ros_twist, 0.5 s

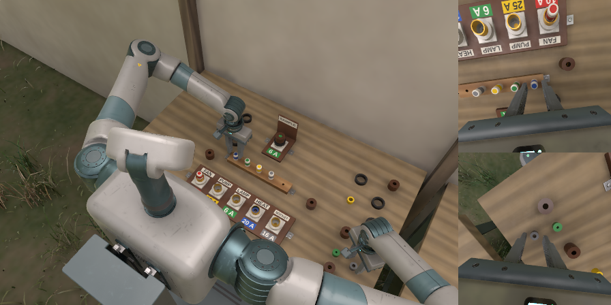R 397 -423 40, 0 0 -100, 64 77 0, 44. L 541 151 65, 0 0 -100, 0 100 0, 39. Base. Camera -150 -356 1292, 45 35 -82, 56 -83 -4

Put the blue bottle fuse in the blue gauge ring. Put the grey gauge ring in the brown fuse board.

right_twist: {linear: {x: 0.001, y: -0.001, z: -0.018}, angular: {x: 0.00, y: 0.00, z: 0.00}}
right_gripper: {position: 0.044}
left_twist: {linear: {x: 0.001, y: -0.001, z: -0.017}, angular: {x: 0.00, y: 0.00, z: 0.00}}
left_gripper: {position: 0.039}
cmd_vel: {linear: {x: 0.000, y: 0.000}, angular: {z: 0.000}}
